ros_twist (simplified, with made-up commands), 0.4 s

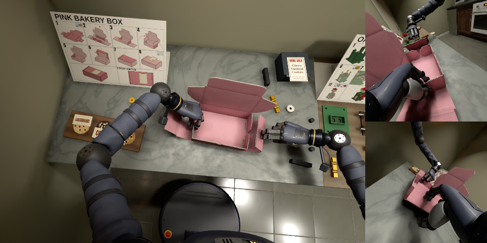R 446 -185 73, 7 49 -87, 12 86 49, 55, tips 15 12 124, 23 81 125, 6 83 126, -10 40 66, -21 39 60. L 471 119 48, -30 -15 -94, -4 99 -15, 0, tips 15 -39 124, 23 -51 125, 1 -51 125, -10 -43 56, -21 -42 51. Base. Camera 245 155 947, 26 1 -97, 10 -100 1

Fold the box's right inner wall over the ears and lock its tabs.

right_twist: {linear: {x: 0.013, y: 0.082, z: 0.032}, angular: {x: 0.32, y: -0.06, z: 0.04}}
right_gripper: {position: 0.022}
right_thumb: {thumb_x: 0.003, thumb_y: 0.040, thumb_z: -0.007}
right_index: {index_x: 0.000, index_y: -0.020, index_z: -0.001}
right_middle: {middle_x: 0.000, middle_y: -0.022, middle_z: -0.003}
right_ring: {ring_x: 0.001, ring_y: 0.000, ring_z: -0.004}
right_little: {little_x: 0.001, little_y: 0.001, little_z: -0.003}
left_twist: {linear: {x: 0.000, y: 0.000, z: 0.000}, angular: {x: 0.00, y: 0.00, z: 0.00}}
left_gripper: {position: 0.000}
left_thumb: {thumb_x: -0.004, thumb_y: -0.001, thumb_z: 0.000}
left_index: {index_x: 0.000, index_y: 0.000, index_z: 0.000}
left_middle: {middle_x: 0.000, middle_y: 0.000, middle_z: 0.000}
left_ring: {ring_x: 0.000, ring_y: 0.000, ring_z: 0.000}
left_little: {little_x: 0.000, little_y: 0.000, little_z: 0.000}
cmd_vel: {linear: {x: 0.000, y: 0.000}, angular: {z: 0.000}}
